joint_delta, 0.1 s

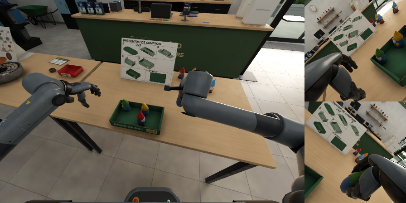R joints 42 60 -49 136 28 -95 83, 524 -145 943, 11 -2 -99, 97 -21 11, 36, tips 17 16 124, 25 68 125, 6 68 125, -14 61 121. L joints 0 64 0 127 59 -63 13, 531 309 913, 10 -3 -99, -92 37 -10, 62, tips 17 -7 124, 27 -86 125, 6 -86 124, -16 -87 121. Torso joints 592. Base. Head 0 48. Camera 129 0 1345, 67 0 -74, 0 -100 0

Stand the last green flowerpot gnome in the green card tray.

R584412434460496444541485t502517498i499491498m500494499r500500500 L499499500500500501499500t500500500i500500500m500500500r500500500 B500500500
